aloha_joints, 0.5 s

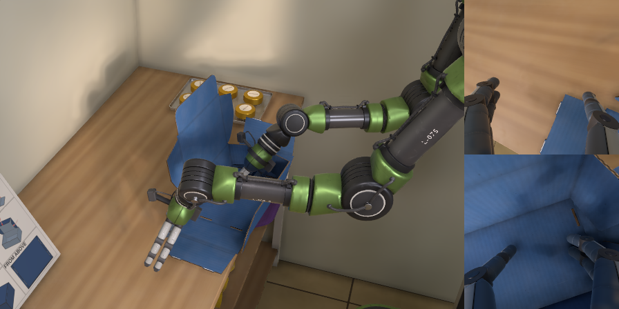R joints -24 7 83 18 -48 119, 580 -15 23, 38 -15 -91, -36 -93 0, 80, tips 0 -49 146, 12 48 147, -12 50 146. L joints 12 21 72 27 -75 75, 676 333 60, 34 32 -88, 19 -95 -26, 126, tips 0 75 146, 12 -73 146, -12 -74 147. Torso joints 690. Base. Camera 230 1301 1094, 23 -78 -59, -95 -31 4
[0.210, 0.373, 1.252, 0.470, -1.313, 1.311, 1.00, 0.000, 0.075, 0.146, 0.012, -0.073, 0.146, -0.012, -0.074, 0.147, -0.416, 0.121, 1.454, 0.321, -0.838, 2.074, 0.64, 0.000, -0.049, 0.146, 0.012, 0.048, 0.147, -0.012, 0.050, 0.146, 0.690, 0.000, 0.000, 0.000]

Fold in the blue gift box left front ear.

[0.216, 0.337, 1.215, 0.485, -1.235, 1.282, 1.00, 0.000, 0.075, 0.146, 0.012, -0.074, 0.146, -0.012, -0.075, 0.146, -0.410, 0.118, 1.441, 0.341, -0.823, 2.056, 0.63, 0.000, -0.049, 0.146, 0.012, 0.048, 0.147, -0.012, 0.047, 0.148, 0.690, 0.000, 0.000, 0.000]
